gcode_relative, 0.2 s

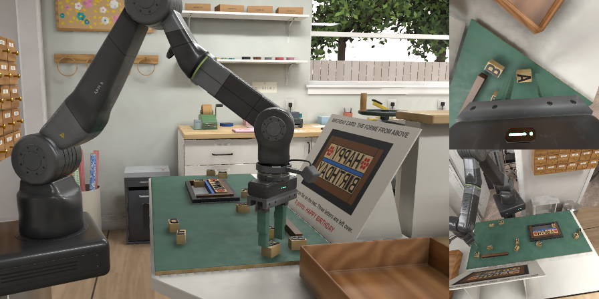R 438 -382 47, -1 0 -100, -93 -37 1, 46. Camera -27 -1054 355, 46 87 -16, 88 -47 0

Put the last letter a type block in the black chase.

G91 G1 X-0.1 Y0.1 Z-6.2 A0.1 B-0.2 C0.0 S46.1
